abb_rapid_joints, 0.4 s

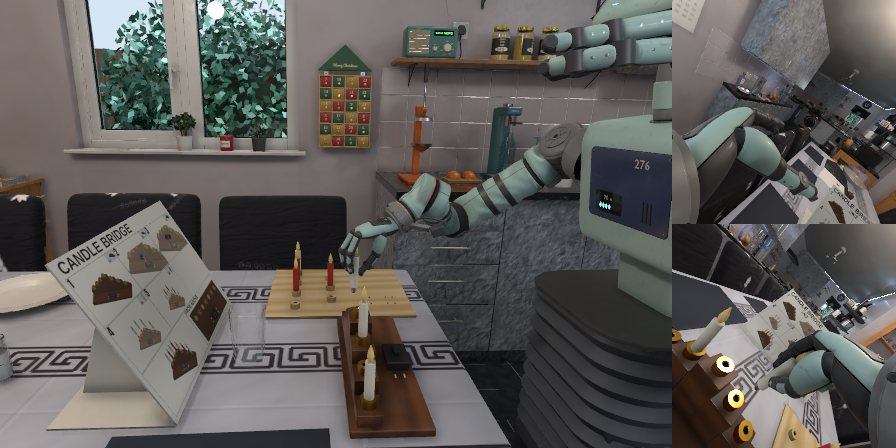R joints 48 30 -38 111 39 -90 74, 560 -60 180, 33 9 -94, 92 22 34, 10, tips 12 28 104, 20 50 105, 5 51 105. L joints 14 76 34 138 69 -85 156, 457 357 504, 85 -51 -15, -52 -86 -4, 81, tips 13 10 103, 18 -89 104, 3 -89 105. Torso joints 233. Base. Camera 637 672 464, -5 -96 -26, -100 5 2
T_ROB_R: MoveAbsJ [48.2,30.2,-37.7,111.3,39.0,-90.1,73.7], vmax, fine, tool0;
T_ROB_R: g_MoveTo 10.2;
T_ROB_R: Set_thumb [12.3,28.1,104.1];
T_ROB_R: Set_index [19.6,50.4,104.6];
T_ROB_R: Set_middle [4.8,51.4,104.8];
T_ROB_L: MoveAbsJ [14.1,76.5,34.1,138.1,68.5,-84.9,156.5], vmax, fine, tool0;
T_ROB_L: g_MoveTo 80.6;
T_ROB_L: Set_thumb [12.7,10.3,103.3];
T_ROB_L: Set_index [17.8,-89.0,104.3];
T_ROB_L: Set_middle [3.4,-89.5,105.3];
Set_torso [233.5];
Set_base [0.0,0.0,0.0];

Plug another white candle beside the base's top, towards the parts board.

T_ROB_R: MoveAbsJ [46.3,29.0,-39.9,110.2,35.4,-87.3,73.5], vmax, fine, tool0;
T_ROB_R: g_MoveTo 0.0;
T_ROB_R: Set_thumb [12.9,38.1,101.1];
T_ROB_R: Set_index [18.8,46.0,103.1];
T_ROB_R: Set_middle [4.7,47.3,102.9];
